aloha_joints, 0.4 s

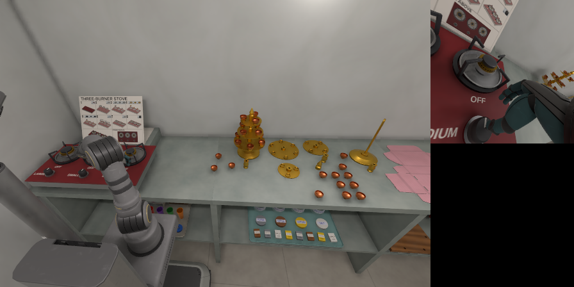R joints -17 8 37 114 -46 66 111, 370 226 988, 0 2 -100, 82 -58 -1, 45, tips 13 11 105, 18 70 105, 3 70 105. Torso joints 532. Base. Camera -297 -354 1678, 78 10 -61, 9 -99 -4
[-0.289, 0.144, 0.644, 1.997, -0.805, 1.144, 1.936, 0.56, 0.013, 0.011, 0.105, 0.018, 0.070, 0.105, 0.003, 0.070, 0.105, 0.532, 0.000, 0.000, 0.000]

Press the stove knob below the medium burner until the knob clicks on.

[-0.290, 0.138, 0.645, 1.991, -0.802, 1.154, 1.929, 0.61, 0.013, 0.007, 0.104, 0.018, 0.072, 0.105, 0.003, 0.072, 0.105, 0.532, 0.000, 0.000, 0.000]
